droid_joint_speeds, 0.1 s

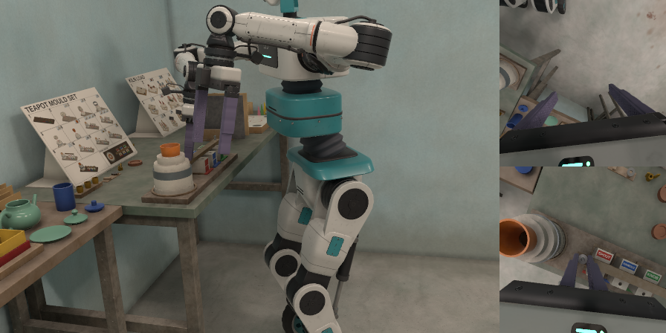R joints 85 19 -93 110 -106 90 106, 407 -35 88, 17 -4 -98, -26 -97 0, 21. L joints 137 83 -121 116 -88 93 -134, 406 421 233, 20 6 -98, -26 97 0, 128. Torso joints 366. Base. Camera 571 1492 496, -22 -93 -29, -97 24 -6

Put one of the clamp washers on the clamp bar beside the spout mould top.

[0.00, 0.00, 0.00, 0.00, 0.00, 0.00, 0.00, 0.75, 0.00, 0.00, 0.00, 0.00, 0.00, 0.00, 0.00, 0.00, 0.000, 0.000, 0.000, 0.00]
